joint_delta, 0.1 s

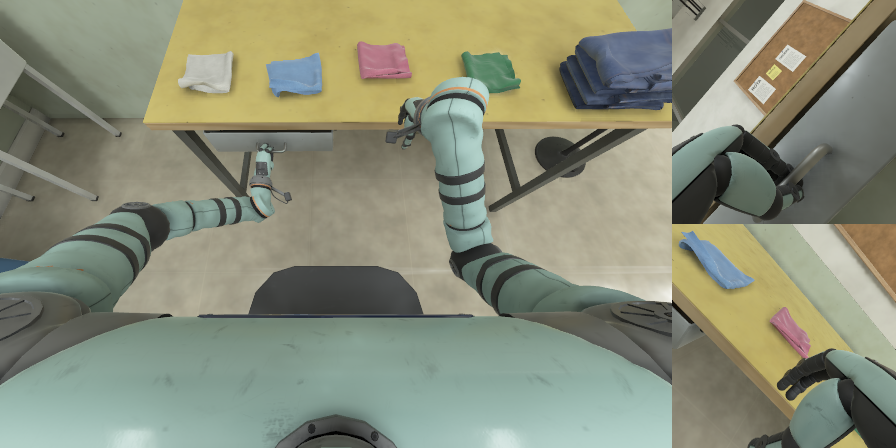R joints 29 12 -13 124 45 -126 68, 490 -156 901, 9 0 -100, 100 -1 9, 50, tips 13 8 105, 18 71 105, 3 71 106. L joints 44 34 -87 63 -42 -84 168, 584 210 711, 86 -1 -50, -50 0 -86, 0, tips 14 -34 103, 18 -42 105, 6 -39 104. Torso joints 228. Base. Head 0 63. Camera 128 1 1323, 32 0 -95, 0 -100 0

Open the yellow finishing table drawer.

R499500500501500499500501t500500500i500500500m500500500 L485515505537499482488500t503471484i497523487m499506495 B500500500 E500499
